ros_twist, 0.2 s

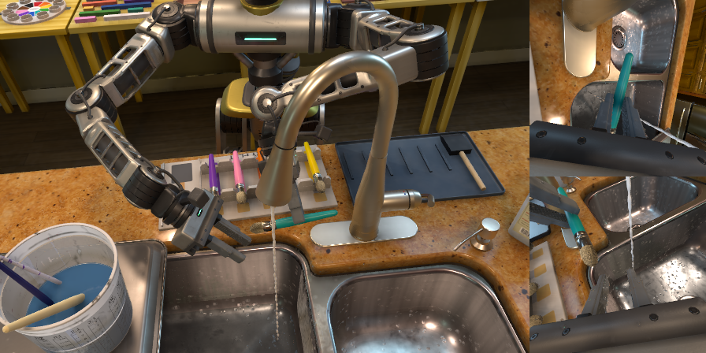R 567 -7 952, 15 79 -60, 99 -17 2, 30. L 529 99 1009, 58 29 -76, 80 -2 60, 15. Base. Camera 1045 102 1626, -70 -8 -71, -8 100 -4

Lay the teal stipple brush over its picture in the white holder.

right_twist: {linear: {x: 0.000, y: 0.000, z: 0.000}, angular: {x: 0.00, y: 0.00, z: 0.00}}
right_gripper: {position: 0.030}
left_twist: {linear: {x: -0.136, y: -0.020, z: 0.013}, angular: {x: -0.91, y: 0.42, z: 1.02}}
left_gripper: {position: 0.000}
cmd_vel: {linear: {x: 0.000, y: 0.000}, angular: {z: 0.00}}
